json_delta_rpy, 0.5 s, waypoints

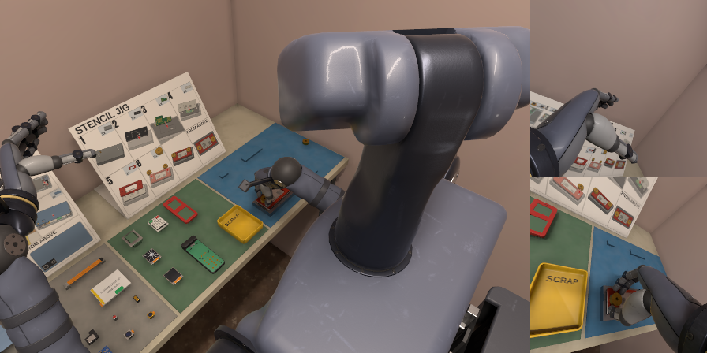R 448 -311 48, 0 -1 -100, 88 -47 0, 29, tips 15 25 124, 24 70 126, 6 69 126, -9 40 57, -22 41 52. L 587 75 441, 18 -98 -9, -95 -15 -29, 96, tips 15 12 123, 21 -106 124, 4 -106 125, -13 -107 122, -28 -104 102. Base. Camera -1 225 824, 46 -55 -70, -77 -64 0

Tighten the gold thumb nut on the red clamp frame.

{"right": {"position": {"x": -1.3, "y": -0.9, "z": 0.3}, "rotation": {"roll": 0.6, "pitch": -0.1, "yaw": 60.1}, "grip": 0.35, "thumb": {"thumb_x": -0.2, "thumb_y": -3.0, "thumb_z": 0.0}, "index": {"index_x": 0.0, "index_y": 1.5, "index_z": 0.2}, "middle": {"middle_x": 0.0, "middle_y": 2.7, "middle_z": -0.1}, "ring": {"ring_x": -0.7, "ring_y": -0.6, "ring_z": 6.8}, "little": {"little_x": 0.4, "little_y": -1.5, "little_z": 6.6}}, "left": {"position": {"x": -0.2, "y": -1.2, "z": 0.4}, "rotation": {"roll": 0.1, "pitch": 0.0, "yaw": 0.0}}, "base": {"forward": 0.0, "left": -0.1, "turn_left": 0.0}}
